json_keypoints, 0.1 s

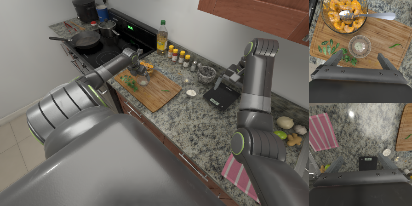R 594 88 1192, 0 0 -100, 0 100 0, 110. L 497 583 1032, 33 9 -94, 27 -96 0, 110. Camera 108 57 1631, 41 42 -81, 71 -70 0
{"right": {"points": [594.5, 88.0, 1311.6, 594.2, 22.8, 1191.7, 594.3, 152.8, 1191.5]}, "left": {"points": [456.8, 571.9, 1144.5, 514.5, 520.4, 1032.0, 478.9, 645.5, 1031.7]}}

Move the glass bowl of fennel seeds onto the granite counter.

{"right": {"points": [594.4, 87.7, 1311.6, 594.2, 22.6, 1191.7, 594.4, 152.6, 1191.6]}, "left": {"points": [461.8, 572.1, 1135.4, 519.0, 521.7, 1022.2, 482.4, 646.5, 1022.8]}}
